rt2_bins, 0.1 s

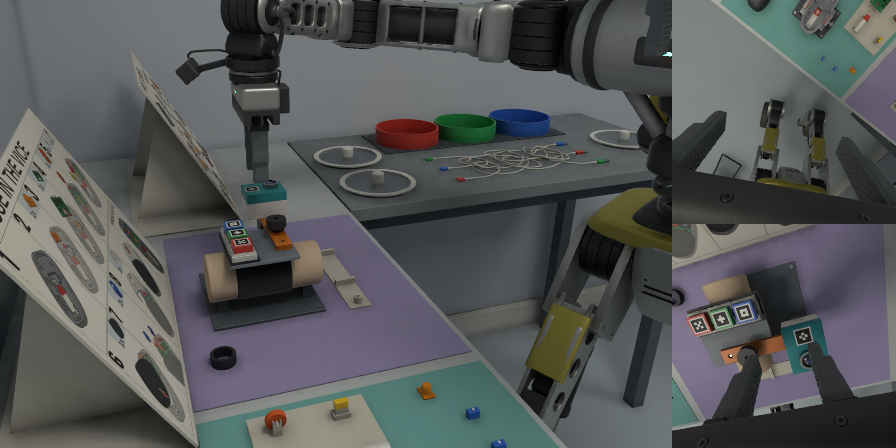R 426 -415 179, 2 -1 -100, -43 -90 1, 47. L 382 130 391, 0 0 -100, 0 -100 0, 110. Base. Camera 888 267 454, -61 -68 -41, -74 67 -1

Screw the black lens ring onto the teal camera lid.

0 142 140 126 126 125 121 148 128 128 128 128 128 128 0 128 128 128
